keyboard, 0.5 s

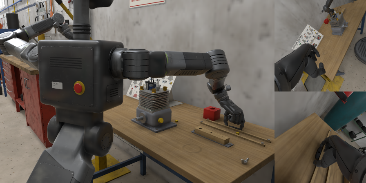R 484 458 1092, 1 100 -1, 65 -1 -76, 39, tips 15 10 125, 15 84 126, 6 43 74, -10 40 66, -21 39 59. L -362 120 1397, -1 100 0, -100 -1 -7, 12, tips 17 -28 106, 17 -67 108, 6 -43 74, -10 -40 66, -21 -39 59. Base. Camera 1233, 0 24 97, 100 1 0

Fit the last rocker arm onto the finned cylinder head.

R> x9 thumb 0 6 0 index 0 -8 0
